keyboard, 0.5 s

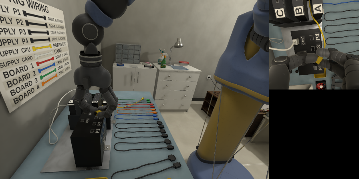R -119 260 354, 0 100 5, 100 1 -7, 0, tips 0 -4 156, 15 14 157, -15 21 160. Base. Camera 1231, 3 41 91, 100 -7 0

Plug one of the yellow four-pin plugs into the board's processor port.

> r2 s1
